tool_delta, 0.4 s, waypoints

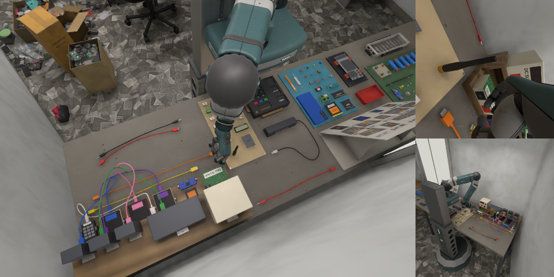R 45 826 260, -50 85 -18, 34 0 -94, 8, tips 17 30 107, 18 64 108, 6 43 74. Base. Camera 1690, 3 93 38, 100 -3 0

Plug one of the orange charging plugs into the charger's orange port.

R532476550499492499504t500497500i500503500m500500500
